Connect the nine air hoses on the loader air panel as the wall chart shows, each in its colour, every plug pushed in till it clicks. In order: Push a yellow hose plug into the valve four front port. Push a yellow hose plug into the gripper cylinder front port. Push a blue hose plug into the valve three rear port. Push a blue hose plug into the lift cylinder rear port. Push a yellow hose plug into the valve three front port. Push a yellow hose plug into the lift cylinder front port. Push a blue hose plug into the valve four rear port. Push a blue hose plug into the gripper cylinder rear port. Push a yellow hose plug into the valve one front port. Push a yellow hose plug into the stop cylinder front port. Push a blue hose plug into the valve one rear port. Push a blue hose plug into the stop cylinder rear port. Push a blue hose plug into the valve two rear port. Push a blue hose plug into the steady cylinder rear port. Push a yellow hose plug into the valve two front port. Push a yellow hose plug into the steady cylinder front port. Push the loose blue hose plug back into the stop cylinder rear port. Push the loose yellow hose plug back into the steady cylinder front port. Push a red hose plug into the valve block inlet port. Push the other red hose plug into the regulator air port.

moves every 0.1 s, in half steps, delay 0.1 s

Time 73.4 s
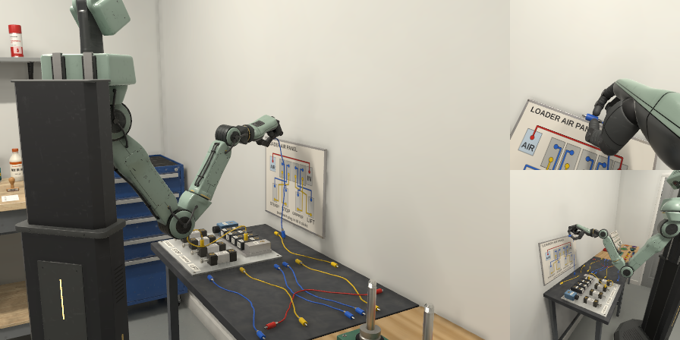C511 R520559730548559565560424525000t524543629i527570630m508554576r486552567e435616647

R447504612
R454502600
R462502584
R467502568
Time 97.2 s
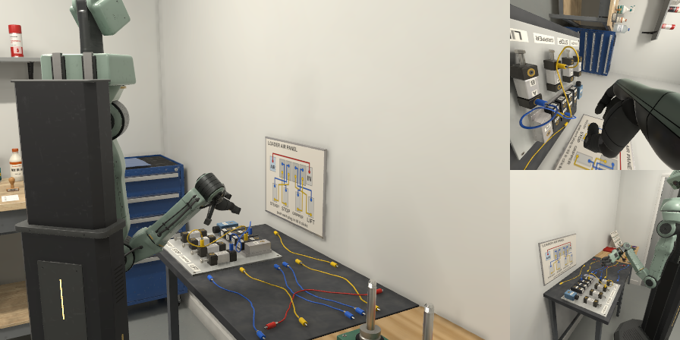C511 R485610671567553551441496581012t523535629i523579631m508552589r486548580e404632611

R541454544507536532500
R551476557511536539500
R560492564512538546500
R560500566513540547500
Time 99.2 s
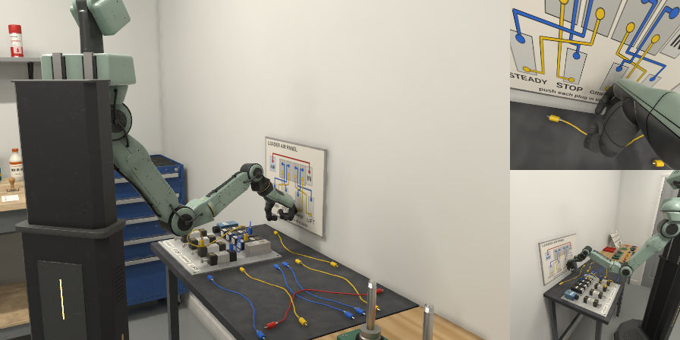C511 R531645721498597526600499508012t523535629i523579631m508552589r486548580e438615646

R500556500
R500542500
R500524500
hold
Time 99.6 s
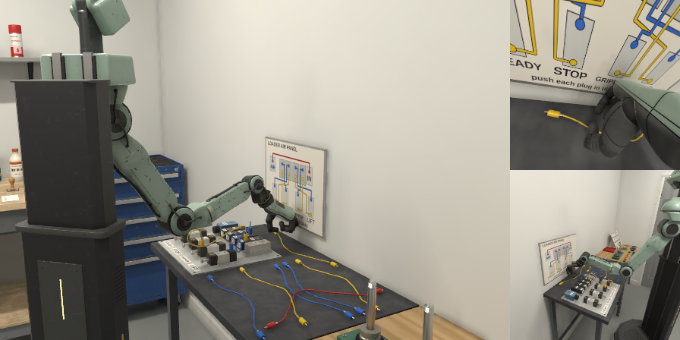C511 R531655721498597526600500506012t523535629i523578631m508552589r486548580e437616645

R499504498500500500500
hold
hold
R500508500t499502500i500498500
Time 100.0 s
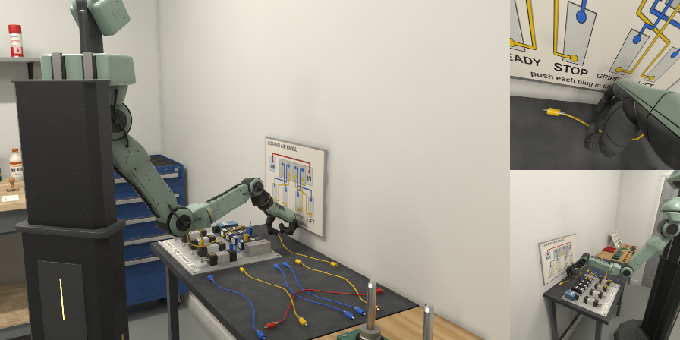C511 R531656721499597526600500506012t523535629i523578631m508552589r486548580e437617645

R500518500t500502499i501497499m500500499r500500499
R497530499t500507497i501493497m500500497r500500497
R497536499t501510495i502489495m500500496r500500496
R498530501t500498501i500501501m500500501r500500501
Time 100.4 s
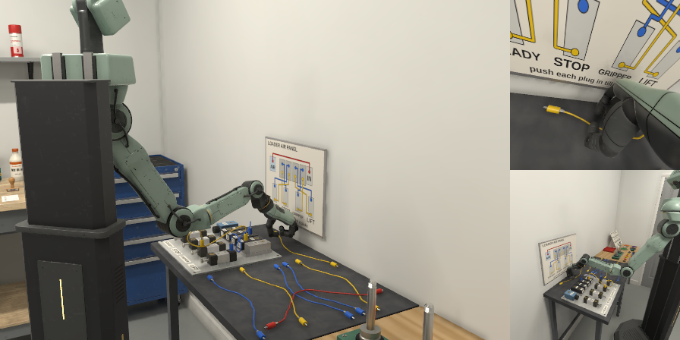C511 R531661721498597526600500506005t523539627i524573629m508553587r486548578e436617645

R497520499t500496502
R499510498
hold
Ri499501500
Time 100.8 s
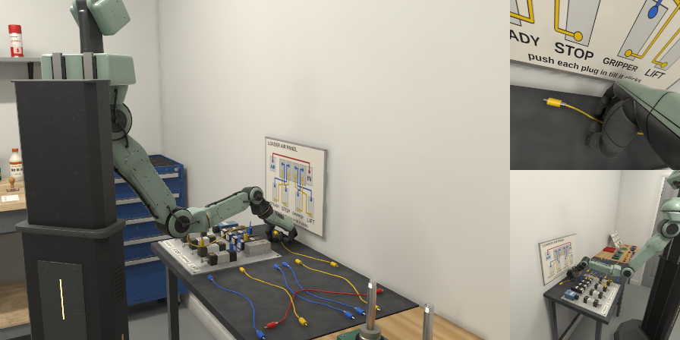C511 R531665721499597526600500506007t523537628i524575630m508552589r486548579e436617644

Rt499500501i499499500
Rt499504501i500496501
hold
Ri501495500
Rt500502500i501495500
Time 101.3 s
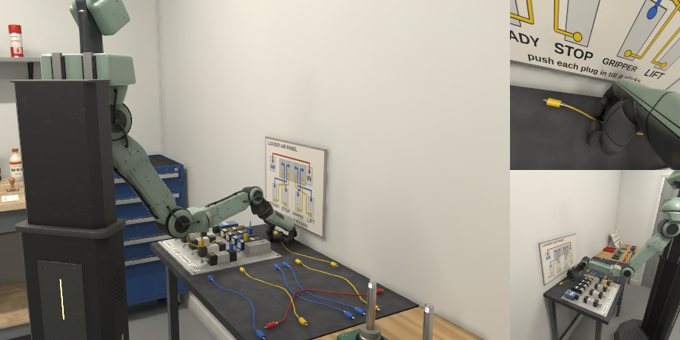C511 R531664721499597526600500506002t522541629i524571631m508552589r486548579e436617644

Rt500502500i501495500
Rt500502500i500495500
Rt500503501i500495500
Rt500503501i500496500
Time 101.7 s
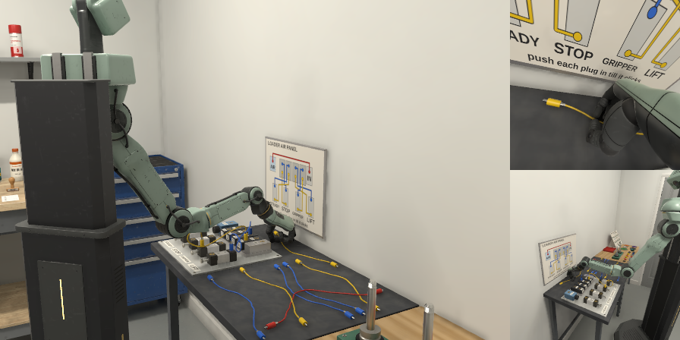C511 R531664721499597526600500506000t522543628i525565631m508552589r486548579e436617644

Rt500504500i501496499
Rt500504500i501495499
Rt500504500
hold
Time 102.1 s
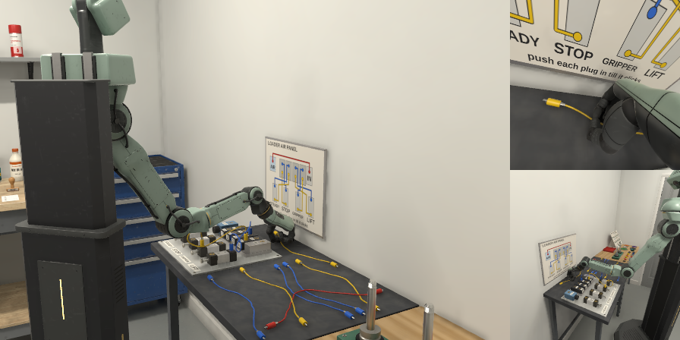C511 R531664721499597526600500506000t523546629i525562631m508552589r486548579e436617644

Rt500505497i501495496m500500499r500500499
Rt501511494i502489493m500500496r500500497
R498496501t502515491i503485489r500500496
R496486497i503485490m500500496
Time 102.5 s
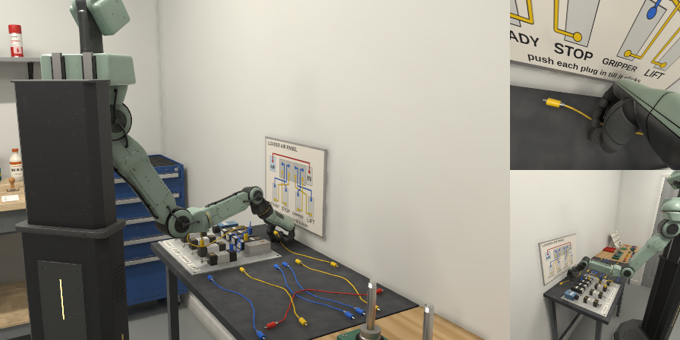C511 R530664721498597526600500506000t523547629i525562631m508553586r486548577e436617644

R488482486t501513492i502487491m500500496r500500497
R480484474t501509495i502491494m500500496r500500497
R473494469t500508496i501492495m500500496r500500497
R476504470t500509495i500491494m500500496r500501497
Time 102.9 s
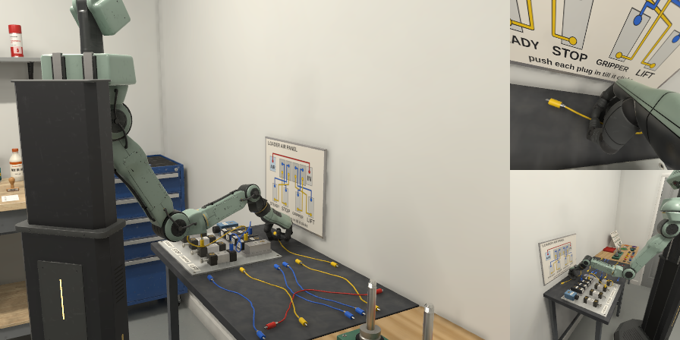C511 R526661716499597526600500506000t524546629i527562631m508553581r486548573e432621640

R486514480t500511494i500489493r500501497
R495516494m500500498
R499510498t501506496i501495495m500500501r500499501
Rt499495499i498507498m500500507r500499506
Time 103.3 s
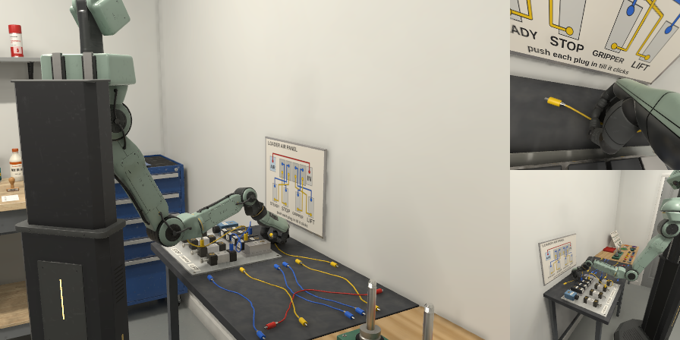C511 R524664713499597526600500506000t523546629i527562631m508553578r486549571e429622638

Rt499488500i497515499m499500511r500500508
Rt500486501i498516500m500498506r500500507
Rt500491501m500499504
Ri499504500m500500502r500500502
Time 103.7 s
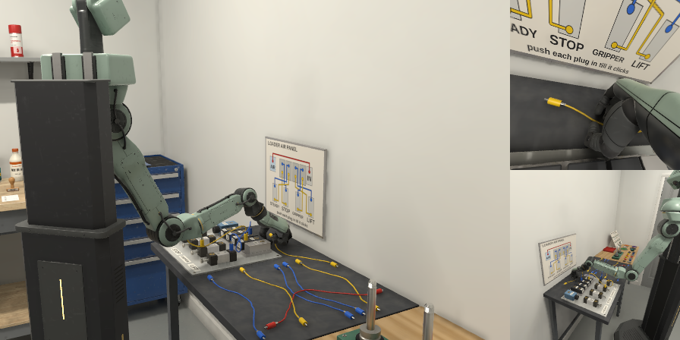C511 R524664713499597526600500506011t523534629i523578630m508551587r487548579e429622638

hold
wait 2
R500498500
R500492500
R500484504
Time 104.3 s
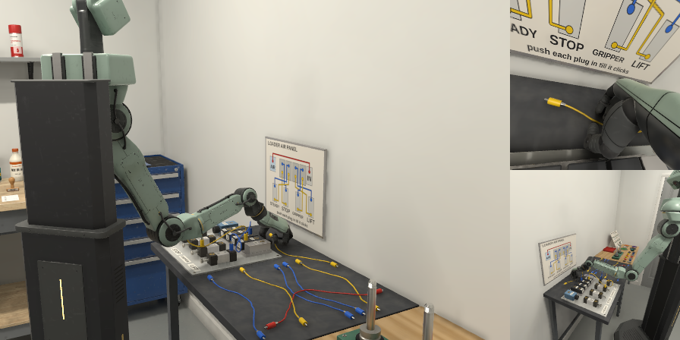C511 R524663713498597526600500506013t522534629i523579630m508552589r486548580e430622638

R500472518507498501500
R498462537513498500500
R498464557522496500500
R497470569528494502500
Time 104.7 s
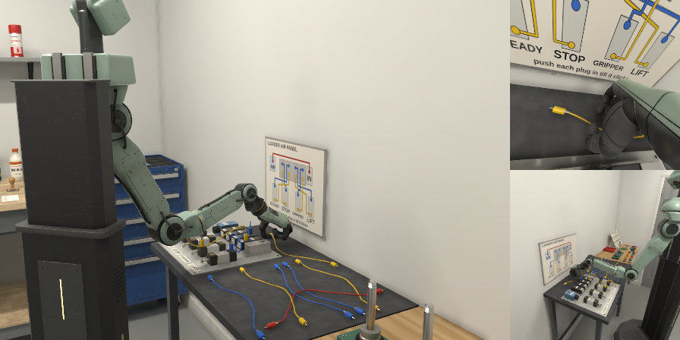C511 R524657719498594533600499507013t522534629i523579630m508552589r486548580e431621640

R498478562524496503500
R499484546518498504500
R500492522510498502500
R500498504
